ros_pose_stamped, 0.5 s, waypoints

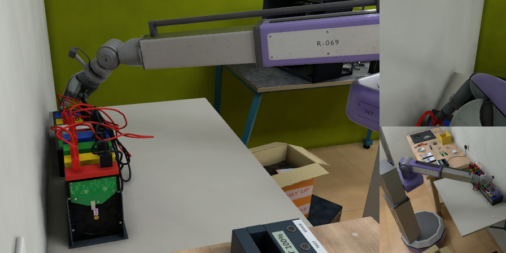R 601 -711 110, 63 -4 -78, -24 -96 -15, 0, tips 15 40 123, 18 58 122, 6 33 71, -8 29 63, -17 31 56. Base. Camera 974 449 604, -52 -74 -43, -82 57 2
pose: {position: {x: 0.6013, y: -0.7109, z: 0.1097}, orientation: {x: -0.932, y: 0.141, z: -0.331, w: 0.031}}
gripper: {position: 0.0000}
thumb: {thumb_x: 0.0154, thumb_y: 0.0404, thumb_z: 0.1235}
index: {index_x: 0.0179, index_y: 0.0577, index_z: 0.1215}
middle: {middle_x: 0.0064, middle_y: 0.0328, middle_z: 0.0707}
ring: {ring_x: -0.0076, ring_y: 0.0287, ring_z: 0.0632}
little: {little_x: -0.0172, little_y: 0.0306, little_z: 0.0560}
base: {forward: 0.0000, left: 0.0000, turn_left: 0.000}

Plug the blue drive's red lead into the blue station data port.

pose: {position: {x: 0.6025, y: -0.7111, z: 0.1067}, orientation: {x: -0.927, y: 0.157, z: -0.339, w: 0.022}}
gripper: {position: 0.0003}
thumb: {thumb_x: 0.0183, thumb_y: 0.0672, thumb_z: 0.1109}
index: {index_x: 0.0203, index_y: 0.0372, index_z: 0.1136}
middle: {middle_x: 0.0066, middle_y: 0.0322, middle_z: 0.0699}
ring: {ring_x: -0.0082, ring_y: 0.0285, ring_z: 0.0622}
little: {little_x: -0.0170, little_y: 0.0308, little_z: 0.0572}
base: {forward: 0.0000, left: 0.0002, turn_left: 0.000}
